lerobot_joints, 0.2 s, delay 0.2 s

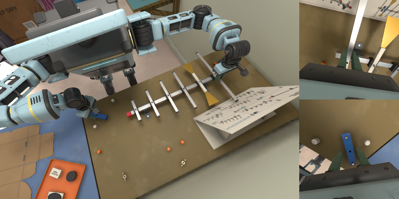R joints 138 38 -111 142 -89 73 -138, 313 -142 69, 0 0 -100, 86 -51 0, 45. L joints 145 100 -107 104 -92 98 11, 357 590 108, 1 0 -100, 12 -99 0, 14. Torso joints 361. Base. Camera 664 148 779, -42 4 -91, 29 95 -9
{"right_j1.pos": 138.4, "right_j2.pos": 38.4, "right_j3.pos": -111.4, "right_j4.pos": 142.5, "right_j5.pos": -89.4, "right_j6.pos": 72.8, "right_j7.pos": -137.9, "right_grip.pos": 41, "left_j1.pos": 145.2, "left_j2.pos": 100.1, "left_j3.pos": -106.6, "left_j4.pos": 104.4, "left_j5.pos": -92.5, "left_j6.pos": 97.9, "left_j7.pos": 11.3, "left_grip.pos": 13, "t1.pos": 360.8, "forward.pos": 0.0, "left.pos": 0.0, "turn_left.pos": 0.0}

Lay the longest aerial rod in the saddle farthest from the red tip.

{"right_j1.pos": 138.4, "right_j2.pos": 38.4, "right_j3.pos": -111.4, "right_j4.pos": 142.5, "right_j5.pos": -89.4, "right_j6.pos": 72.8, "right_j7.pos": -137.9, "right_grip.pos": 41, "left_j1.pos": 143.9, "left_j2.pos": 100.3, "left_j3.pos": -107.6, "left_j4.pos": 104.5, "left_j5.pos": -92.9, "left_j6.pos": 95.6, "left_j7.pos": 11.3, "left_grip.pos": 0, "t1.pos": 360.8, "forward.pos": 0.0, "left.pos": 0.1, "turn_left.pos": 0.0}
